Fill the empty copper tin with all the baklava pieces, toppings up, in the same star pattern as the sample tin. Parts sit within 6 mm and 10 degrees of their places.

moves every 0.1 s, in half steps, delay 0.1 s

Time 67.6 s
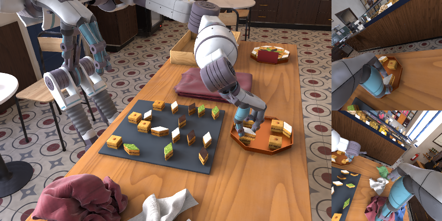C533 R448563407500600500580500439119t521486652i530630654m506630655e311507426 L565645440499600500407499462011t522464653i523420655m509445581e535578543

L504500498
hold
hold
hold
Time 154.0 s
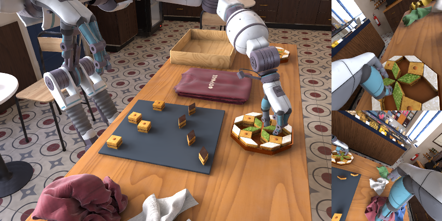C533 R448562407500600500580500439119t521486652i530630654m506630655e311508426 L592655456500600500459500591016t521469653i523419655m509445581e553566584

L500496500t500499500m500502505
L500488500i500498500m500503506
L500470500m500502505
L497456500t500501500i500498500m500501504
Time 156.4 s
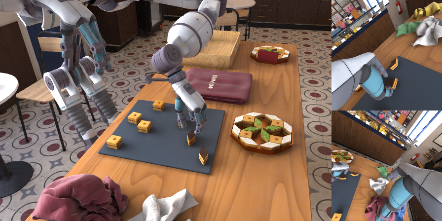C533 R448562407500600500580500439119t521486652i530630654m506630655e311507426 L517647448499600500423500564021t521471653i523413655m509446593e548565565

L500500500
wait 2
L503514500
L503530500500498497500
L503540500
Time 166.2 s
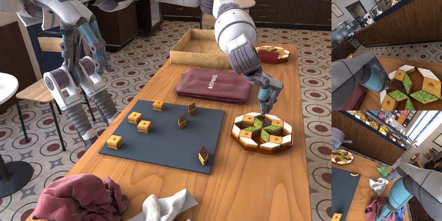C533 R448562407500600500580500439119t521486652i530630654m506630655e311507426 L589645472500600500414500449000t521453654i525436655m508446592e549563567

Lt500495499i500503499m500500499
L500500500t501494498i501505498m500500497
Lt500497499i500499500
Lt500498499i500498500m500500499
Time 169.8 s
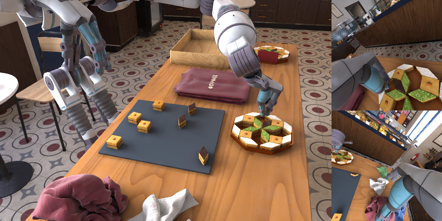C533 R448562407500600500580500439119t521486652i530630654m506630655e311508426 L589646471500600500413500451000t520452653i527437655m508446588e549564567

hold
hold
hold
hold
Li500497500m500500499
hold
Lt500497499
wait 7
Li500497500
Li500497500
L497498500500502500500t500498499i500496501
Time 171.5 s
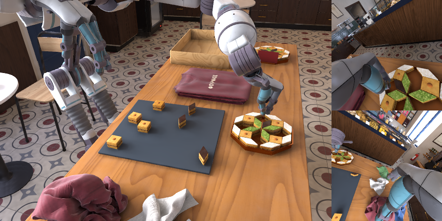C533 R448562407500600500580500439119t521486652i530630654m506630655e311508426 L589646471500600501413500451000t520453653i527437655m508446587e549564567

L483494505500510500500t500504500i499491502m500500501e506486518
L467488512500520500500t500515500i498480502m500500504e512480536
L451484520500530500500t500522500i499476501m500500506e517478552
L439484525499536502500i497478500e518480563
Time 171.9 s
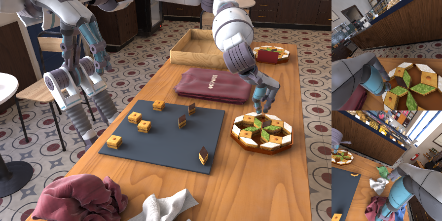C533 R448562407500600500580500439119t521486652i530630654m506630655e311508426 L585644473500600501408501460004t520461653i526426657m508446589e550562570

L429488528499540502500t500510500i497488498e517482565
L426492528499542502500t501502500i498496499e516484564
L423498528500542500500t501499500e512488558
L425498530500540500500i500501499e509488556
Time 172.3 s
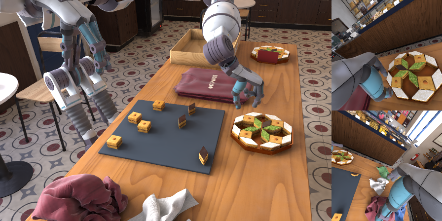C533 R448562407500600500580500439119t521486652i530630654m506630655e311508426 L570642478500600500401500487026t520474653i523410655m508446593e554558583

L425498530500540503500t500498500e507490555
L424502531500540503500i499501500e506494551
L422502530500542503500i499501500e506494551
L423500528499542502500e504492547
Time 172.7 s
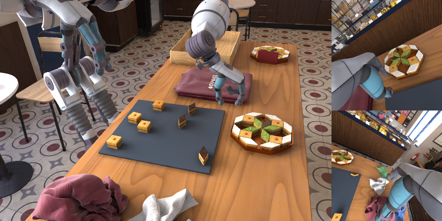C533 R448562407500600500580500439119t521486652i530630654m506630655e311508426 L555642484501600500401501516023t521472653i523411655m508446593e555556594

L425502530500542503500e502494545
L425502530502540501500e502496542
L425504530502540501500e500496541
L425510530499540502500e498502537
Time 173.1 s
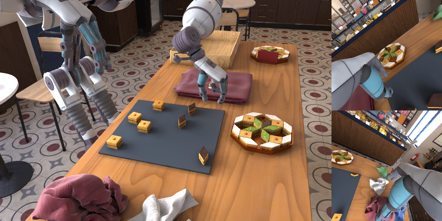C533 R448562407501600500580500439119t521486652i530630654m506630655e311508426 L539643490501600500410500544023t521472653i522412655m509446593e556555603

L430510526499540502500e500500538
L436516526500540503500e499502533
L452512518502534501500t501499500
L467512512502526501500
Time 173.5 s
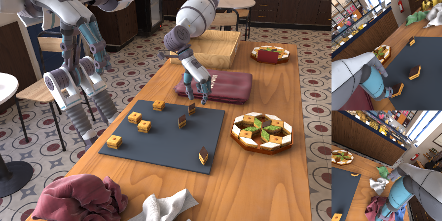C533 R448562407501600500580500439119t521486652i530630654m506630655e311508426 L525645496500600500426500567023t521472653i522412655m509446593e556555610

L482508506499514502500
L492504504499506502500
hold
L500500500
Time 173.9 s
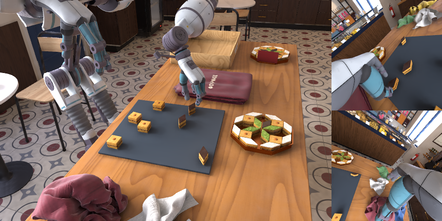C533 R448562407500600500580500439119t521486652i530630654m506630655e311508426 L521647497500600500432500574022t522471653i522412655m509446593e555555613

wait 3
L500516500
L498532499
L497540500e499522494
L500536500e500516497
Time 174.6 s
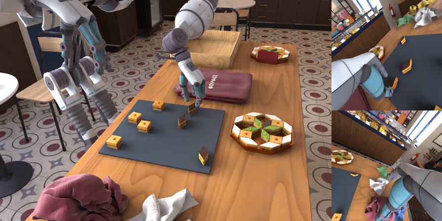C533 R448562407500600500580500439119t521486652i530630654m506630655e311508426 L521650497500600500432500574022t522471653i522412655m509446593e555558612

L500526500t500497500i500504500e500512497
L500518500e500510500
Li500504500e500504500
Lt500498500i501504500
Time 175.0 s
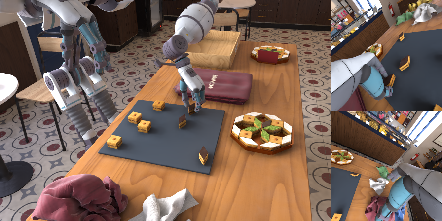C533 R448562407500600500580500439119t521486652i530630654m506630655e311508426 L521655497500600500432500574019t522469653i523415655m509446593e555560611

Lt500498500i501504500
L499498502t500497500i501504500
L500486500i500504500
L500470500t500497500i500504500
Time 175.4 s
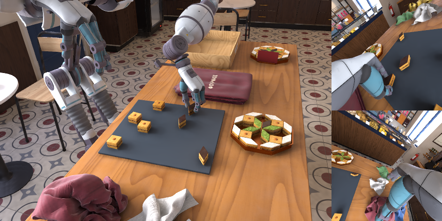C533 R448562407500600500580500439119t521486652i530630654m506630655e311507426 L521656497500600500432500574014t522467653i524419655m509446593e555560611

L500452500t499500500i500501500
L503446500t500497500i500504499m500500497e502464507
L517456488500492500500t500496499i500505498m500501496e502470494
L532476477500482500500t501494499i501506499e503482480
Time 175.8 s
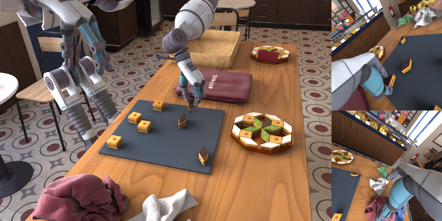C533 R448562407500600500580500439119t521486652i530630654m506630655e311508426 L521647497500600500432500574013t521467653i523420655m509446593e555556613

L550488463500472500500t501493499m500500496e502496463
L565492454500464500500m500500496e502500453
L572492448500462500500m500500496e501500447
L575496448500462500500t500495499m500500496e499504443
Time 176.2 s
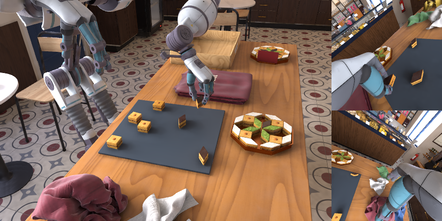C533 R448562407500600500580500439119t521486652i530630654m506630655e311507426 L531643491500600500420500560012t522465653i524421655m509446587e556554607

L577496446500462500500e498504439
L577498446500462500500m500500497e494506437
L577500446501462498500m500499497e493508435
L577500446500462497500e491510434
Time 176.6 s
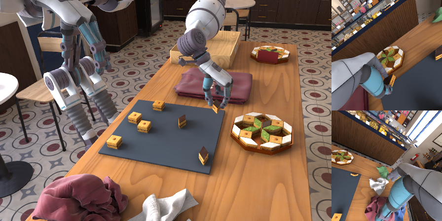C533 R448562407500600500580500439119t521486652i530630654m506630655e311507426 L546643480499600500407499537011t521465653i524421655m509446583e555555595

L575504448500462497500e489512430
L577502446500462497500e486512428
L575502445498462499500e483512425
L575504448500462500500e480514423
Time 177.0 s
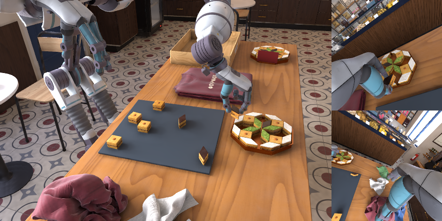C533 R448562407500600500580500439119t521486652i530630654m506630655e311507426 L562643469499600500401499511012t521465653i524421655m509445581e553557581

L575506448501462498500e475516419
L577506446500462497500e471518415
L571510449500462497500e466520414
L563514456500464497500e463524414
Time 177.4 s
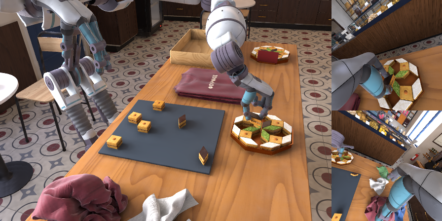C533 R448562407500600500580500439119t521486652i530630654m506630655e311507426 L578643458499600500401499484012t521465653i524421655m509445581e549560565

L549512465500470497500e465520428
L534510476500476497500
L521506486500486497500
L509504495
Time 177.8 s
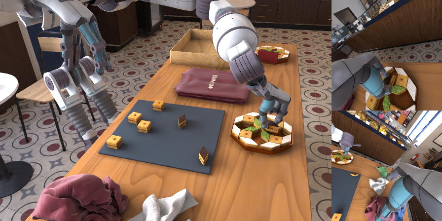C533 R448562407500600500580500439119t521486652i530630654m506630655e311507426 L589645450499600499407499462012t521465653i524421655m509445581e542564550

L504500498500498497500
hold
hold
hold
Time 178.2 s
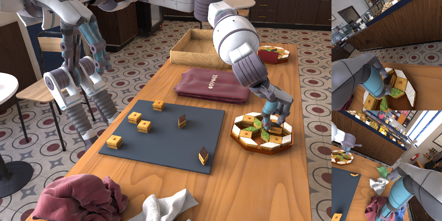C533 R448562407500600500580500439119t521486652i530630654m506630655e311507426 L590646450500600499409500460012t521465653i524421655m509445581e540565548

Lt501495499i500506498
hold
hold
hold
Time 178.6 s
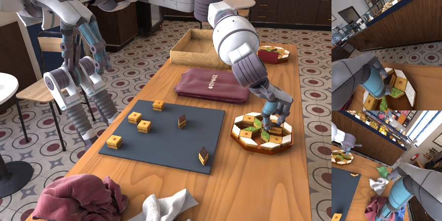C533 R448562407500600500580500439119t521486652i530630654m506630655e311507426 L590646450500600499409500460012t522466653i523421655m509445581e540565548

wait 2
L504504501502500501500
L506506502
L504512501
L502516501
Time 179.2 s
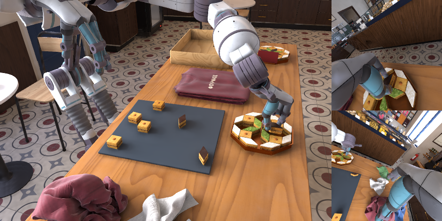C533 R448562407500600500580500439119t521486652i530630654m506630655e311507426 L590647450500600500409500460012t522466653i523421655m509445581e540565547

L500518500
L500514500t501496499i500504499
Lt500499500i500501500
Lt500501500i500499500
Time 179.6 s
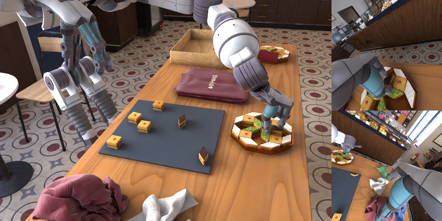C533 R448562407500600500580500439119t521486652i530630654m506630655e311507426 L591650450500600500409500460012t522466653i523421655m509445581e539567547

hold
Lt500501500i500499500
Lt500501500i500499500
Lt500503500i499497500
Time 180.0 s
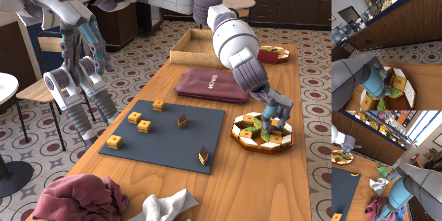C533 R448562407500600500580500439119t521486652i530630654m506630655e311507426 L591650450500600500409500460015t521467653i523420655m509445581e539567547

Lm500500501
Lt500501500i499496500m500500503
Li500498500m500503505
Lm500501508
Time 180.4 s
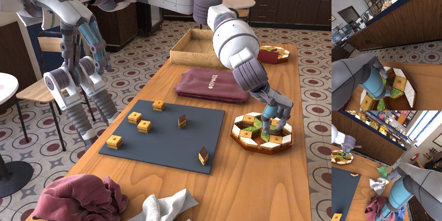C533 R448562407500600500580500439119t521486652i530630654m506630655e311507426 L591650450500600500409500460018t521470653i523417655m509445581e539567547

hold
Lm500499505
hold
Lm500500503
